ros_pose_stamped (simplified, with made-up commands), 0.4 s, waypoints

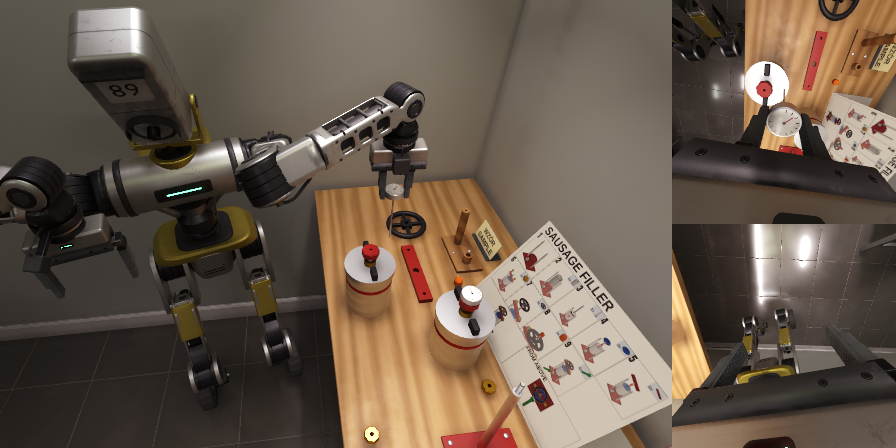R 295 -171 362, 0 0 -100, 0 -100 0, 110. L 275 429 363, 0 1 -100, 32 95 1, 42. Base. Camera 864 66 891, -69 26 -67, 37 93 -1
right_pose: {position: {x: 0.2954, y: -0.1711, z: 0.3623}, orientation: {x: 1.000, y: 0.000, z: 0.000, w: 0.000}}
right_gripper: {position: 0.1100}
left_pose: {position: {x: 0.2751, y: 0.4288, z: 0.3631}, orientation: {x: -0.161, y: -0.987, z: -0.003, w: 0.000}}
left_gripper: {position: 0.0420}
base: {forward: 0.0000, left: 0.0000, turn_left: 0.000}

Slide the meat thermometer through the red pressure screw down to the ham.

right_pose: {position: {x: 0.2954, y: -0.1710, z: 0.3624}, orientation: {x: 1.000, y: 0.000, z: 0.000, w: 0.000}}
left_pose: {position: {x: 0.2897, y: 0.3766, z: 0.3677}, orientation: {x: -0.229, y: -0.973, z: 0.000, w: -0.002}}
left_gripper: {position: 0.0301}
base: {forward: 0.0001, left: 0.0000, turn_left: 0.000}
